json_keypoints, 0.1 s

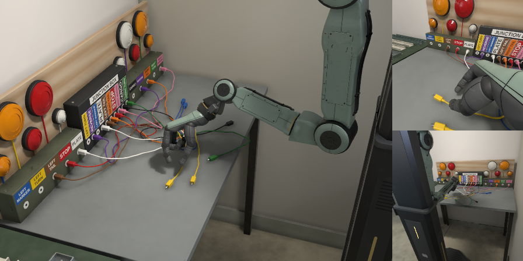R 486 86 60, -2 50 -87, 100 5 1, 10, tips 20 36 149, 20 77 151, 8 52 89, -13 49 80. Base. Camera 20 1116 880, 30 -79 -54, -94 -35 -1
{"arm": {"points": [488.4, 25.6, 163.7, 470.8, 84.8, 59.7, 500.9, 86.3, 59.9], "thumb": [20.1, 35.6, 148.8], "index": [20.5, 77.2, 150.6], "middle": [7.8, 52.4, 89.2], "ring": [-13.4, 48.5, 79.7]}, "base": [0.0, 0.0, 0.000]}

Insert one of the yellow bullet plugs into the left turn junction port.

{"arm": {"points": [487.1, 34.7, 158.6, 470.0, 94.1, 54.6, 500.2, 95.4, 54.8], "thumb": [19.9, 35.5, 148.8], "index": [20.3, 77.0, 150.6], "middle": [8.2, 52.7, 89.2], "ring": [-13.4, 48.5, 79.8]}}
